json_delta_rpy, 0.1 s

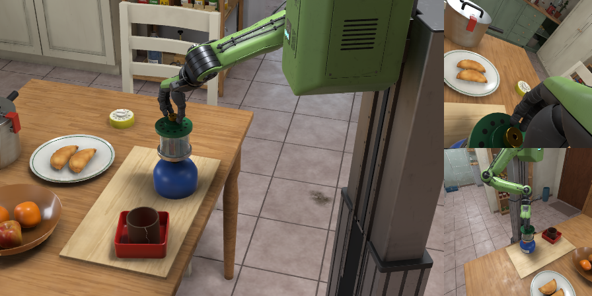R 307 -431 249, 1 -4 -100, 50 -87 4, 32, tips 15 24 124, 24 71 126, 6 70 126, -10 40 66. Base. Camera 395 953 1086, -13 -82 -56, -99 15 1

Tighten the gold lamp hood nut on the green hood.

{"arm": {"position": {"x": 0.3, "y": -0.1, "z": -0.2}, "rotation": {"roll": 0.8, "pitch": 0.3, "yaw": 10.6}}}
